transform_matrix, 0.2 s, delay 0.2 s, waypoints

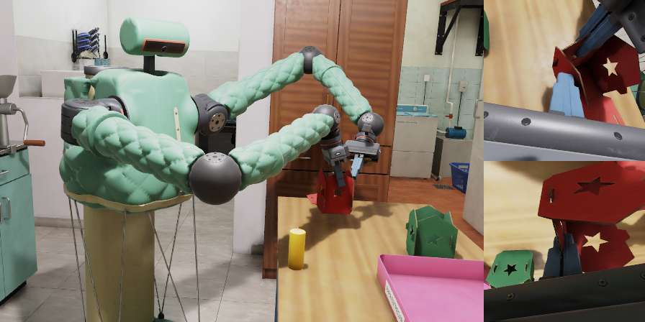R 627 322 158, 21 22 -95, -71 70 0, 1. L 632 393 173, 14 -68 -72, -98 -20 0, 0. Camera 1319 -889 496, -66 72 -20, 73 68 3
right matrix: -0.668 -0.713 0.215 0.627 -0.679 0.701 0.216 0.322 -0.304 -0.002 -0.953 0.158; gripper: 0.001
left matrix: 0.143 -0.980 0.142 0.632 -0.701 -0.201 -0.685 0.393 0.699 -0.001 -0.715 0.173; gripper: 0.000

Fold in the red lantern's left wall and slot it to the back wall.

right matrix: -0.675 -0.705 0.218 0.628 -0.671 0.709 0.215 0.322 -0.306 -0.001 -0.952 0.158; gripper: 0.000
left matrix: 0.143 -0.980 0.139 0.640 -0.700 -0.200 -0.686 0.406 0.700 0.001 -0.714 0.173
